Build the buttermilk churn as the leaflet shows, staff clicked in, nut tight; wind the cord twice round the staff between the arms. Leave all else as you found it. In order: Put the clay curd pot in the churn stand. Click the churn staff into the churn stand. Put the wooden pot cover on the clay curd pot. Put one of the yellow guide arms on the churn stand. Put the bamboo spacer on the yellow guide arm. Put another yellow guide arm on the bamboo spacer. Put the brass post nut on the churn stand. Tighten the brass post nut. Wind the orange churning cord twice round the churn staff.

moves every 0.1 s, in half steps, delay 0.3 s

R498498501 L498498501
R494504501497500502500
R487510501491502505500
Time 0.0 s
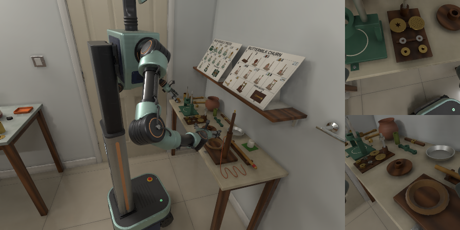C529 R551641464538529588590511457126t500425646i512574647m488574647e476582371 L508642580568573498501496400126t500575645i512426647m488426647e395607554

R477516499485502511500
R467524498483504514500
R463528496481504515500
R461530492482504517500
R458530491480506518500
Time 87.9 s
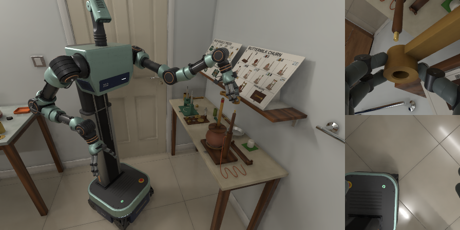C529 R407678427534593484457500410126t500425646i512574647m488574647e316609468 L581589456540587471558501582030t500524644i512476646m488476646e498573511

L498524501
L498524504500500500500
L498524504
L498524501
L498524501
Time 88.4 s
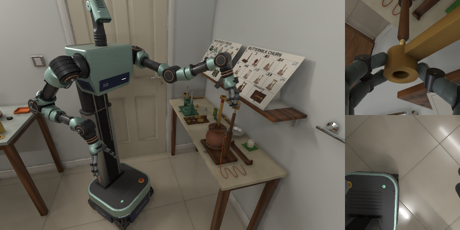C529 R407678427534593484457500410126t500425646i512574647m488574647e316609468 L581595454537588472558502582030t500524644i512476646m488476646e498574511

L498526501
L498528501
L498534501
L497540502
L497546502
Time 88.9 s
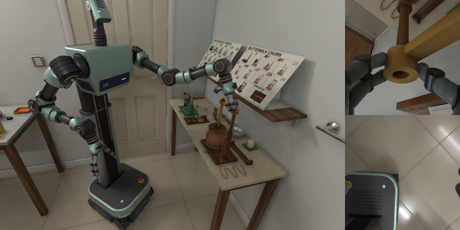C529 R407678427534593484457500410126t500425646i512574647m488574647e316609468 L581602454537588472558502582030t500524644i512476646m488476646e497578511

L498550501
L498550501
L498550504
L498550504t500477491i500520494
L499550503
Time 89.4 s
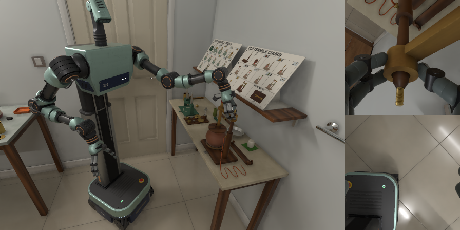C529 R407678427534593484457500410126t500425646i512574647m488574647e316609468 L581615454537588472558502582030t500524644i512476646m488476646e495584512

L498544501
L497536502
L497528502
L498518501
L498514501
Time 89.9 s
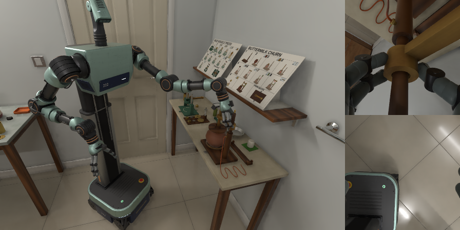C529 R407678427534593484457500410126t500425646i512574647m488574647e316609468 L581628454537588472558502582030t500524644i512476646m488476646e493588513

L498508501
L498506501
hold
hold
Lt500482494i500515495m500516495
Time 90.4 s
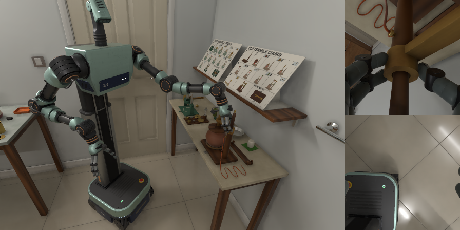C529 R407678427534593484457500410126t500425646i512574647m488574647e316609468 L581633454537588472558502582030t500524644i512476646m488476646e493589514

Lt500494499i500505499m500505499
Lt500501500i500499500m500499500
Lt500502500i500498500m500498500
Lt500503500i500497500m500497500
L499498503t500503500i500496500m500496500
Lt500509500i500492500m500491500
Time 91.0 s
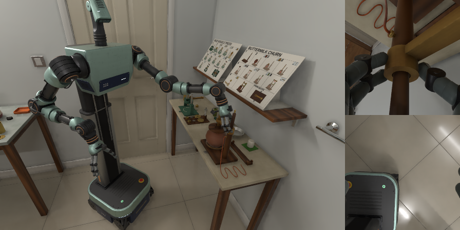C529 R407678427534593484457500410126t500425646i512574647m488574647e316609468 L581633454537588472558502582034t500526645i512475646m488475646e493589513

hold
Li500495500
hold
L497498502
L492494507
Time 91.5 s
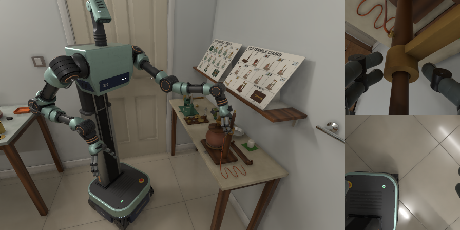C529 R407678427534593484457500410126t500425646i512574647m488574647e316609468 L581633454537588472558502582051t500535645i512467646m488466646e493589514

L485490511
L474482519
L462476526
L451476530503496501500
L442478531504494500500
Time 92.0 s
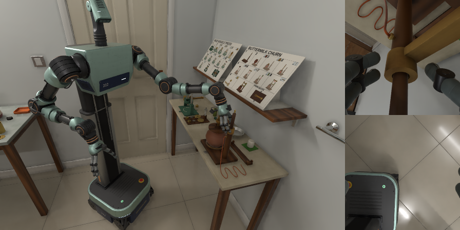C529 R407678427534593484457500410126t500425646i512574647m488574647e316609468 L579632456537588472558502582053t500536645i512466646m488465646e491594515

L436486536507488501500
L436494545510484501500
L449504564510480501500
L464510582507480501500
L484516598504480500500
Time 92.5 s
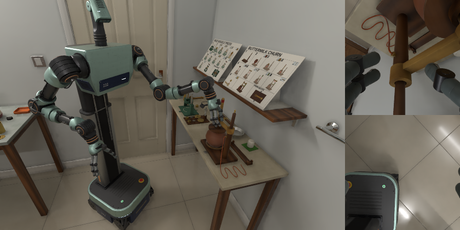C529 R407678427534593484457500410126t500425646i512574647m488574647e316609468 L565627464539589477553499585053t500536645i512466646m488465646e482605517

L500518601500482500500
L509520605499482498500
L513520605497484499500
L517520603497484499500
L521520603496484498500
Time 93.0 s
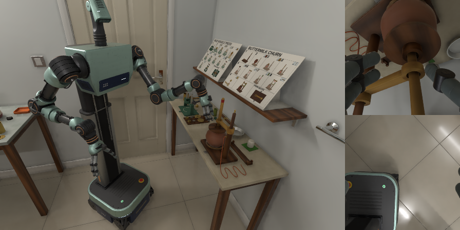C529 R407678427534593484457500410126t500425646i512574647m488574647e316609468 L560632490543589488535495593053t500536645i512466646m488465646e476618532

L524522599496486498500
L525524601498486497500
L527524600498484497500
L527524597498484497500
L527528597498482497500
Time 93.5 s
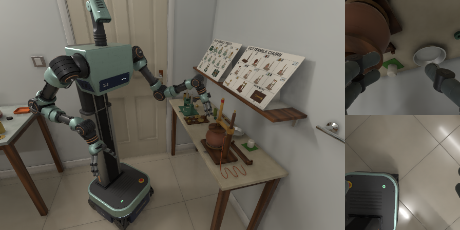C529 R407678427534593484457500410126t500425646i512574647m488574647e316609468 L566638517546588492522497597053t500536645i512466646m488465646e478620560

L528530594498482497500
L530530598500482496500
L530530593500482496500
L529532592499482494500
L527534593501482493500
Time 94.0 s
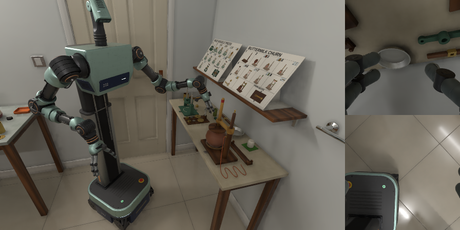C529 R407678427534593484457500410126t500425646i512574647m488574647e316609468 L575646543550587498506498600053t500536645i512466646m488465646e478614582

L527532593501482493500
L525532594501482493500
L524534595501484493500
L521532594501484493500
L520528592501486493500
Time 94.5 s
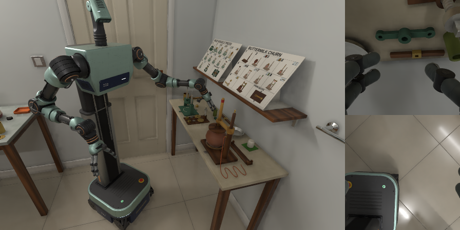C529 R407678427534593484457500410126t500425646i512574647m488574647e316609468 L583655569554584507489499599053t500536645i512466646m488465646e477608594

L515526583499488494500
L511518565500490496500
L505510541501494497500
L501502518
hold
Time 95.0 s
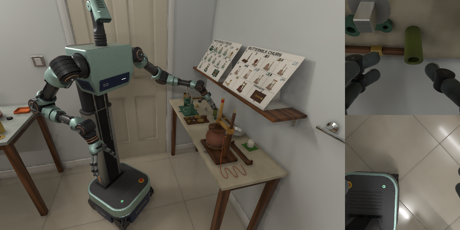C529 R407678427534593484457500410126t500425646i512574647m488574647e316609468 L588663591557581513477500597053t500536645i512466646m488465646e477604598

hold
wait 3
L498496497
hold
hold
hold
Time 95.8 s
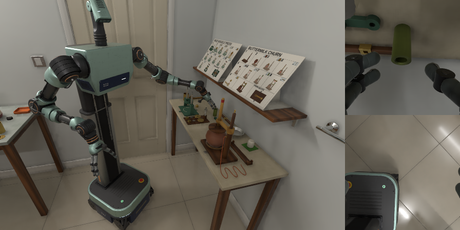C529 R407678427534593484457500410126t500425646i512574647m488574647e316609468 L588664594557581514476500597053t500536645i512466646m488465646e477604598

L503504501
L508510502
L515520506
L522528506499498498500
L525532507
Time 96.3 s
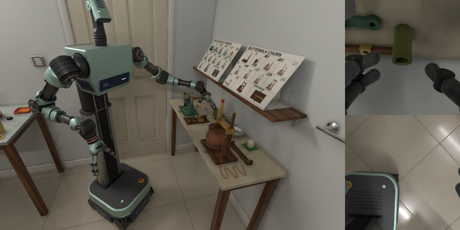C529 R407678427534593484457500410126t500425646i512574647m488574647e316609468 L589665594557581514476500597053t500536645i512466646m488465646e478604597

L524530505
L519526505
L516522505
L510516501
L505508502
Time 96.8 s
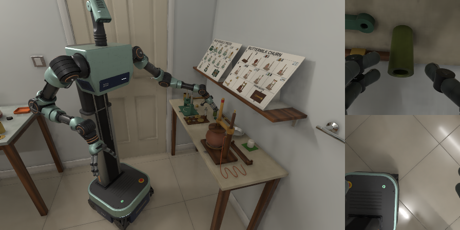C529 R407678427534593484457500410126t500425646i512574647m488574647e316609468 L596674596557581514475501597053t500536645i512466646m488465646e485605586

hold
hold
hold
hold
hold
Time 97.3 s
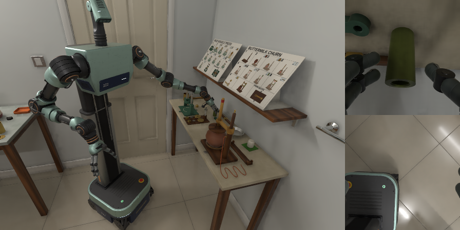C529 R407678427534593484457500410126t500425646i512574647m488574647e316609468 L598677596557581514475501597053t500536645i512466646m488465646e489604582

L498496501
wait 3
Lt500492500i500508500m500508500
Lt500489500i500512500m500512500
Lt500489500i500511500m500512500
Lt500489500i500510500m500511500
Lt500495499i500503499m500503499
Lt500489497i500509498m500507498
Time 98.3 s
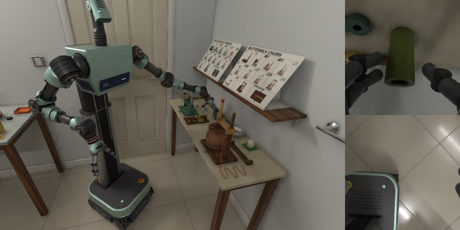C529 R407678427534593484457500410126t500425646i512574647m488574647e316609468 L598677596557581514475501597037t500528645i512474646m488473646e489604582

Lt500482493i500515495m500513496
Lt500481492i500516494m500514495
Lt500480492i500518494m500515495
hold
hold
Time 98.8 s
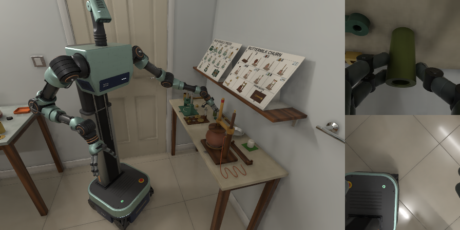C529 R407678427534593484457500410126t500425646i512574647m488574647e316609468 L598677596557581514475501597026t500522645i512478646m488479646e489604582

L497488499
L495476496501502502500
L490458487501506502500
L481444474499512503500
L470434455496518505500
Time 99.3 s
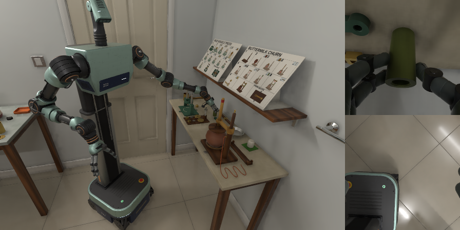C529 R407678427534593484457500410126t500425646i512574647m488574647e316609468 L598675596557581514475501597025t500521644i512478646m488479646e488604583

L462434437494524506500
L460436421497526506500
L461436414497526506500
L463438411497524506500
L467440409498522504500
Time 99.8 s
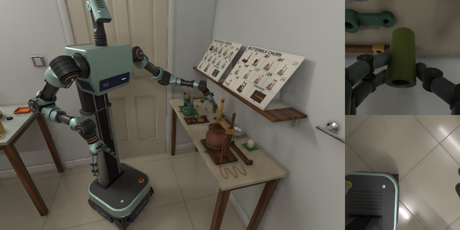C529 R407678427534593484457500410126t500425646i512574647m488574647e316609468 L591661585556583504490502600025t500521644i512478646m488480646e480603596

L470444407499520503500
L472446406499518503500
L472446406499518503500
L473444403498516501500
L472446406498516501500
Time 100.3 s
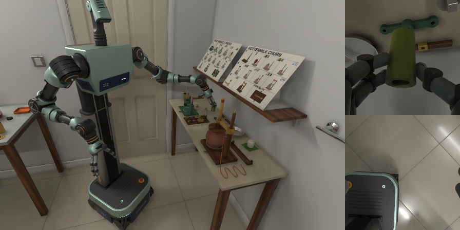C529 R407678427534593484457500410126t500425646i512574647m488574647e316609468 L582646561552585493510503599025t500521644i512478646m488480646e480604596

L470446402500516500500
L469446405499514498500
L469446405499514498500
L468446408499516498500
L466444407499516498500
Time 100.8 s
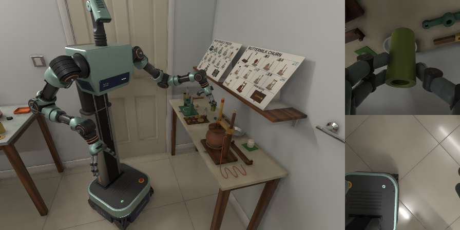C529 R407678427534593484457500410126t500425646i512574647m488574647e316609468 L575632535550585484525503597025t500521644i512478646m488480646e483610581

L465444410499516498500
L465442410498516497500
L467440409498518497500
L469440409496518498500
L474440409496518498500
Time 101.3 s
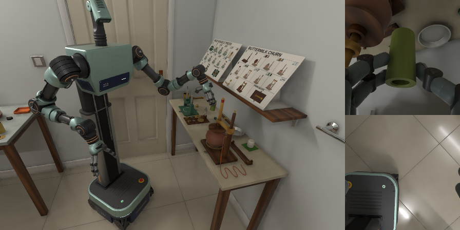C529 R407678427534593484457500410126t500425646i512574647m488574647e316609468 L567618510549584477538503592025t500521644i512478646m488480646e485615558

L478442409498518497500
L487440408500520496500
L493438407500520496500
L503438408500520496500
L513440410500520496500
